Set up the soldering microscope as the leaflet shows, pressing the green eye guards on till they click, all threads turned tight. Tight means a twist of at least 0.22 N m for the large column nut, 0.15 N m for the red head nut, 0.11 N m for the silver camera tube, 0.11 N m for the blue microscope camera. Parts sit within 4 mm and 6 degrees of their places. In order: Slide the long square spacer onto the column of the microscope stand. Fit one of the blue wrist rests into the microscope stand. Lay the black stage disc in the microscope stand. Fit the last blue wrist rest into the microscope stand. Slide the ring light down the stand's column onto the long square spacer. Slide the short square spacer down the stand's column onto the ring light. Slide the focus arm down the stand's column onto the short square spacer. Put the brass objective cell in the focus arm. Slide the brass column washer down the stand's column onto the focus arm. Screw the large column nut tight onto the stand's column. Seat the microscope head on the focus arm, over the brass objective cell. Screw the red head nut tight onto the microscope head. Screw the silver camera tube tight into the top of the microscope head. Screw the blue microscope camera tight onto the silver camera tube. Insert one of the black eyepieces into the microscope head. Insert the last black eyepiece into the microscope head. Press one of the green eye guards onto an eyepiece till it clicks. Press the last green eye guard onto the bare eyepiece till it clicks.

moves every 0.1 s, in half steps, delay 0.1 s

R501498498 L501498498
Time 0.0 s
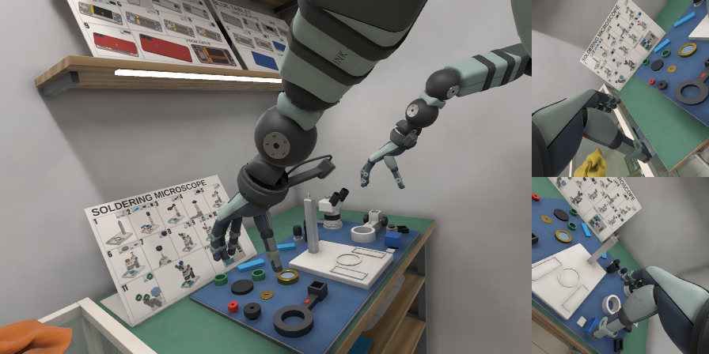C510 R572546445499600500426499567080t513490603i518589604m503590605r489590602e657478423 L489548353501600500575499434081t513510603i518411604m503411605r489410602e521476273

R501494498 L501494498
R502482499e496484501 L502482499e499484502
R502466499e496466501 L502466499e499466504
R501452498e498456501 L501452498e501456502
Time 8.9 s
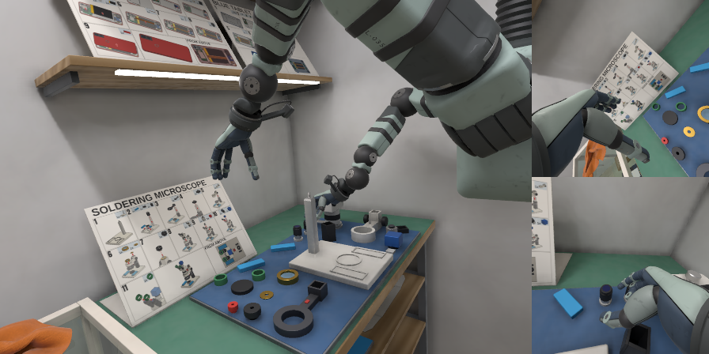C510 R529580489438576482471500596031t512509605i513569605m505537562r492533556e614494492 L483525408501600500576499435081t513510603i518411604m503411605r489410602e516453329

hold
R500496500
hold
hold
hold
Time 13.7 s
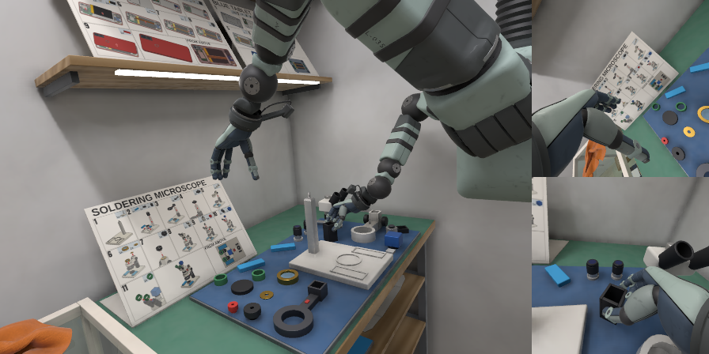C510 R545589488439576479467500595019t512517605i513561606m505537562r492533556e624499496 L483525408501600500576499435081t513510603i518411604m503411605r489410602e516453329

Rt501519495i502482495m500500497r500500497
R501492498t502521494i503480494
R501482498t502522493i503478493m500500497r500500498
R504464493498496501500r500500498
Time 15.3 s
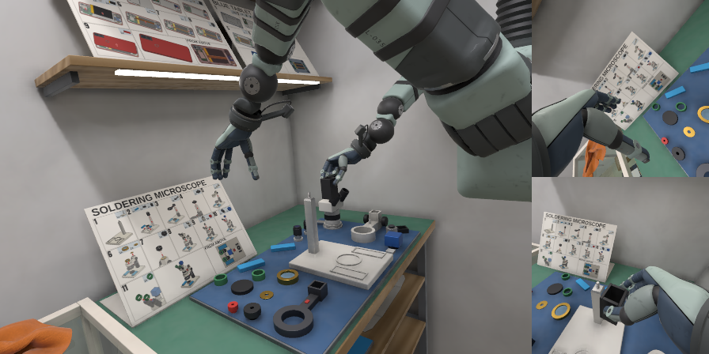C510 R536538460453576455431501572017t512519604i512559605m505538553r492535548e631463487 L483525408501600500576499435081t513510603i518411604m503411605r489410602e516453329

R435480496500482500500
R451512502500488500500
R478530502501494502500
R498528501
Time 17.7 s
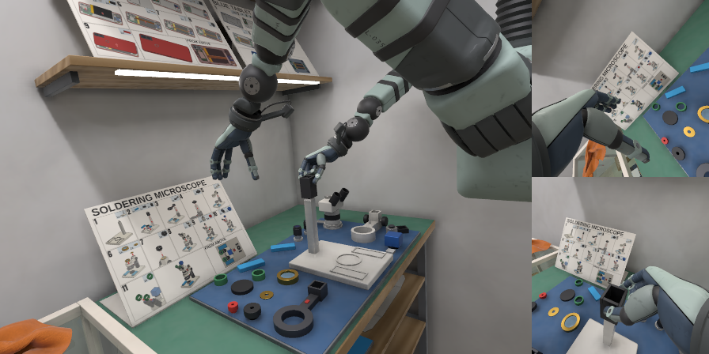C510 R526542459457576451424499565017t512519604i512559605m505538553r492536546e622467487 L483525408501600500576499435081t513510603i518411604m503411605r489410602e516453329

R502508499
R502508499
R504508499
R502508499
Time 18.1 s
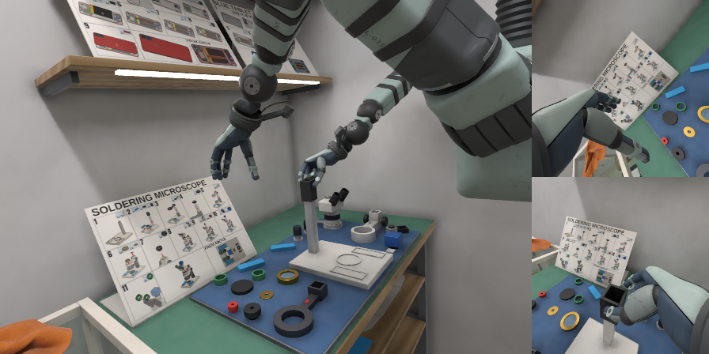C510 R526544459457576451424499565017t512519604i512559605m505538553r492536546e621469487 L483525408501600500576499435081t513510603i518411604m503411605r489410602e516453329

R502510499
hold
R502502499
hold
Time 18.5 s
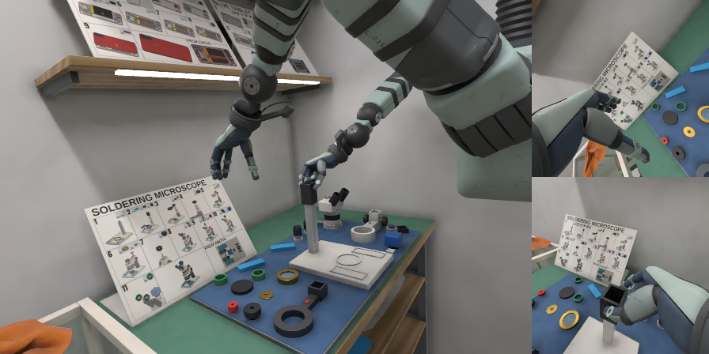C510 R526546459457576451424499565017t512519604i512559605m505538553r492536546e620470488 L483525408501600500576499435081t513510603i518411604m503411605r489410602e516453329

hold
hold
R501508498
R501520498
R504536499
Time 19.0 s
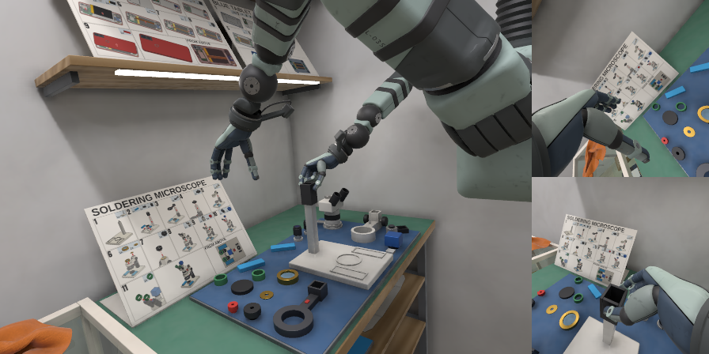C510 R526548459457576451424499565017t512519604i512559605m505538553r492536546e619471488 L483525408501600500576499435081t513510603i518411604m503411605r489410602e516453329

R504550499
R502556499
R502558499
R502558499
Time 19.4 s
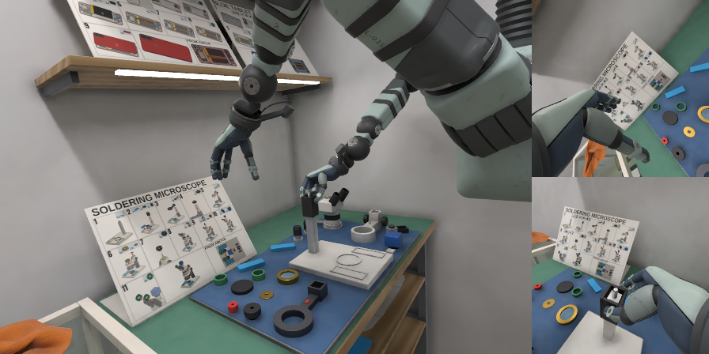C510 R526560459457576451424500565017t512519604i512559605m505538553r492536546e616479490 L483525408501600500576499435081t513510603i518411604m503411605r489410602e516453329

R502558499
R502558499
R502558499
R502558499e486550504
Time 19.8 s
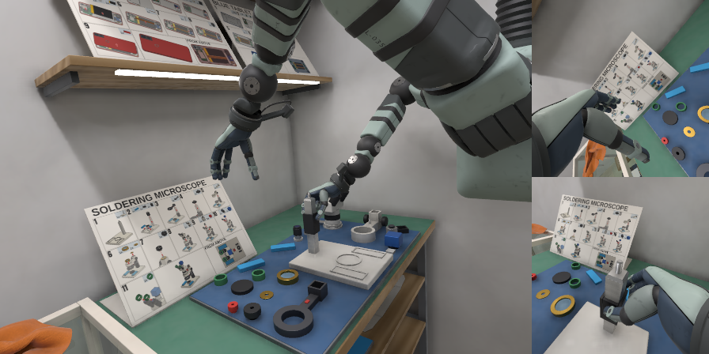C510 R526572459457576451424500565017t512519604i512559605m505538553r492536546e611489491 L483525408501600500576499435081t513510603i518411604m503411605r489410602e516453329

R502554499
R502544499
R502530499
R502514499
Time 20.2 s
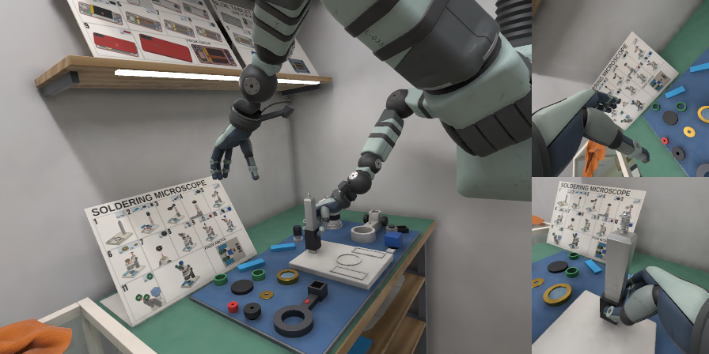C510 R526583459457576451424500565017t512519604i512559605m505538553r492536546e609497491 L483525408501600500576499435081t513510603i518411604m503411605r489410602e516453329

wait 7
Rt500511498i502489498
Rt501500500i500499500
Rt500499500i500501500
hold
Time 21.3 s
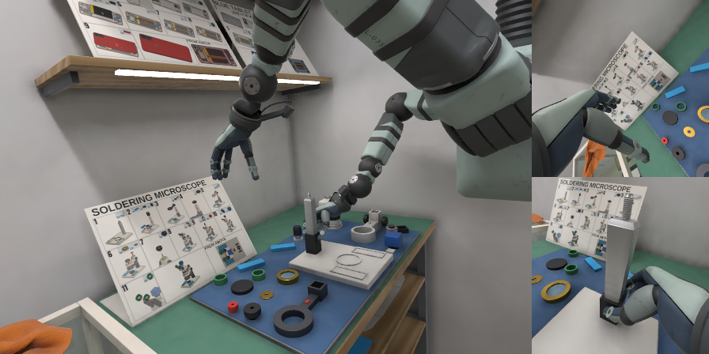C510 R526584459457576451424499565020t512517605i512561605m505538553r492536546e609497491 L483525408501600500576499435081t513510603i518411604m503411605r489410602e516453329

Rt500500499i500501500
Rt500499500
Rt500495500i500505500
Ri500505500m500499504r500499504
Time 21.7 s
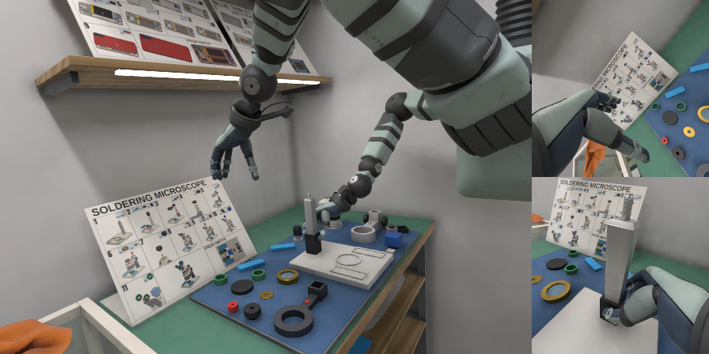C510 R526584459457576451424499565024t512514604i512564605m505538553r492536547e609497491 L483525408501600500576499435081t513510603i518411604m503411605r489410602e516453329

Rt501497500m500500505
Ri501501500m500500505r500499504
Rm500500505r500499504
Rm500499504r500499504
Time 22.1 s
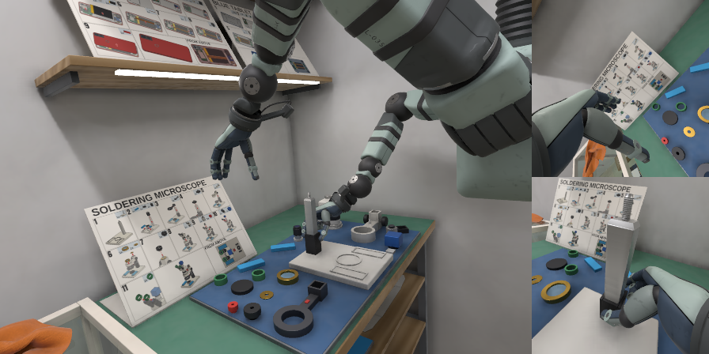C510 R526584459457576451424499565027t513512604i513566605m505537560r492535552e609497491 L483525408501600500576499435081t513510603i518411604m503411605r489410602e516453329

Rr500499504
hold
Rm500500501
hold
Li501500500r500507501
Lm501500500r500532497
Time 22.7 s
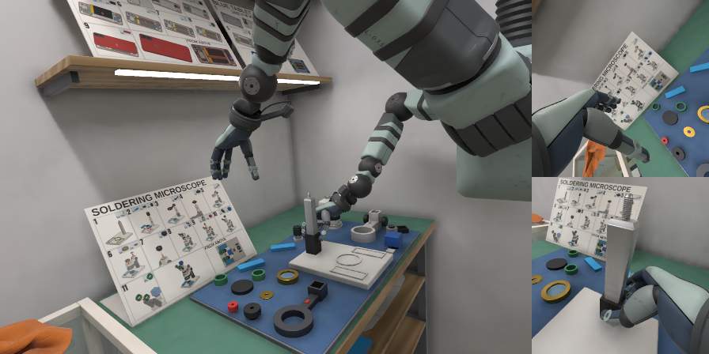C510 R526584459457576451424499565027t513512604i513566605m505536562r492534555e609497491 L483525408501600500576499435081t513510603i518411604m503411605r489412602e516453329

Li502500500r501553476
Lm502500500r502545460
Lr501522459
hold
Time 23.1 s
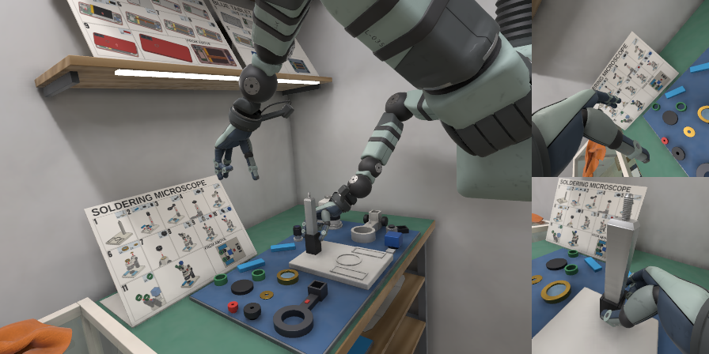C510 R526584459457576451424499565027t513512604i513566605m505536562r492534555e609497491 L483525408501600500576499435081t513510603i520411604m505411605r491466565e516453329

Lr501500492
Lr500500497
R505492505 L502496506500502500500t500497501i500506501m500503500
R511480512 L501492518500504500500t500493501i500510501m500507500
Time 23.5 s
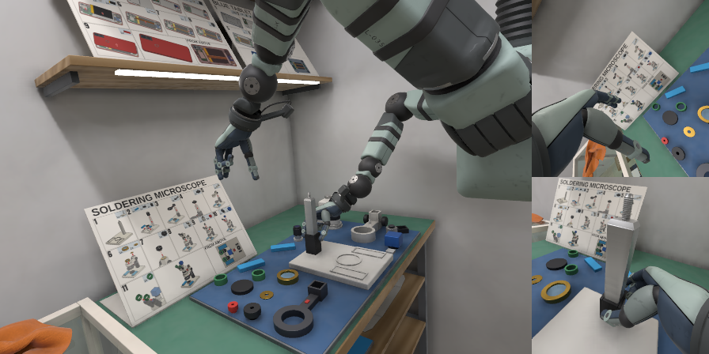C510 R526583460457576451424499565027t513512604i513566605m505536562r492534555e609497491 L482525409501600500576499434081t513509604i520415605m505412605r491466556e516453329

R520466520502498499500 L501508535500508500500t500490501i500511500m500510500
R528452528503492497500 L500540549500512500500t500489500i500510500m500511500
R529446532505484495500 L498568556500514500500t500490500i500510500m500511500
R526450528511474493500 L496578555500514500500t500490500i500506500m500511500
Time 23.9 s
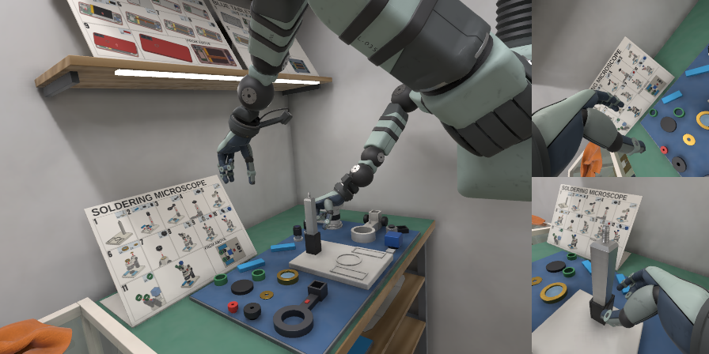C510 R531574465462578450420499560027t513512604i513566605m505536562r492534555e617488493 L482533419501600499570499429059t513497604i520427605m505424605r491466556e512455339

R525452525513468493500 L497580552502516501500i500505500m500510500
R526452520514466492500 L497578552502516501500t500494500i500505500m500505500
R528450520514466492500 L498578550502516499500t500496500m500503500
R528450520515466494500 L499580552502516499500t500497500i500502500m500502500
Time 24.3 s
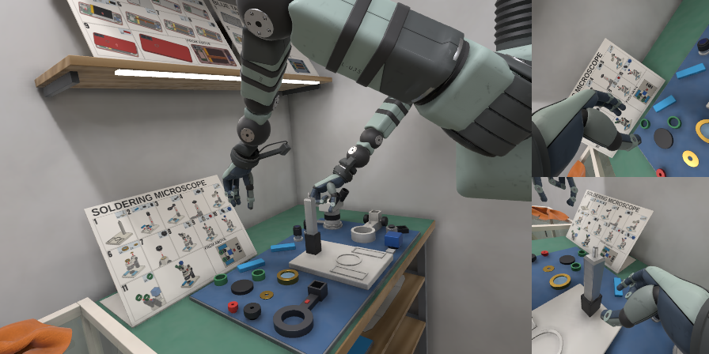C510 R537564470479585452408499539027t513512604i513566605m505536562r492534555e623477491 L481550430501600499562499421044t513489605i520434605m505433605r491466556e507464352

R525452518515468494500 L497580552500514500500t501482497i499508499m500510498r500500498e481564561
R525452518515468496500 L497580552500514500500t500498500i500501500m500501500r501500500e486566559
R527452518515466496500 L497580552502516499500i500499500
R527450516516466498500 L498580548502516501500r500500501
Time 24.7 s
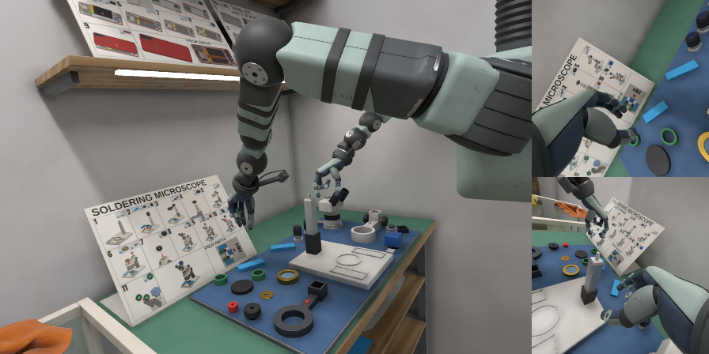C510 R543554475493591458401499515027t513512604i513566605m505536562r492534555e628468488 L480568442501600499552499415034t513483604i519436605m505436605r492466555e504477365

R526450514514468498500 L499580546502514501500m500498500
R528450513515468500500 L498582542502514499500t500502500
R529452515516466500500 L498576532502514499500
R527452516516466500500 L499564519500510500500
